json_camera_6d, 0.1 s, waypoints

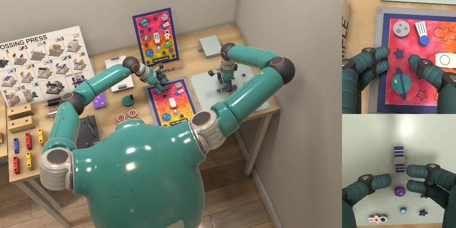R 246 -130 1651, 4 52 85, -27 -82 51, 19, tips 0 -18 129, 12 17 131, -12 17 131. L -27 -137 1661, 59 28 76, 27 82 -51, 26, tips 0 22 145, 12 -21 146, -12 -21 146. Base. Camera 1381, -4 -52 -85
{"right": {"position": [0.246, -0.130, 1.651], "rotation": [-0.961, 0.255, -0.109, -0.274, -0.816, 0.509], "gripper": 0.019, "thumb": [0.000, -0.018, 0.129], "index": [0.012, 0.017, 0.131], "middle": [-0.012, 0.017, 0.131]}, "left": {"position": [-0.027, -0.137, 1.661], "rotation": [0.760, -0.507, -0.407, 0.271, 0.816, -0.511], "gripper": 0.026, "thumb": [0.000, 0.022, 0.145], "index": [0.012, -0.021, 0.146], "middle": [-0.012, -0.021, 0.146]}, "base": [0.000, 0.000, 0.000]}

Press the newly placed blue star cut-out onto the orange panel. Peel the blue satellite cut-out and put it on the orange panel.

{"right": {"position": [0.250, -0.131, 1.651], "rotation": [-0.961, 0.259, -0.100, -0.273, -0.817, 0.508], "gripper": 0.019, "thumb": [0.000, -0.018, 0.129], "index": [0.012, 0.017, 0.131], "middle": [-0.012, 0.017, 0.131]}, "left": {"position": [-0.025, -0.138, 1.662], "rotation": [0.754, -0.516, -0.408, 0.277, 0.811, -0.515], "gripper": 0.027, "thumb": [0.000, 0.022, 0.145], "index": [0.012, -0.021, 0.146], "middle": [-0.012, -0.022, 0.147]}, "base": [0.001, 0.000, 0.000]}
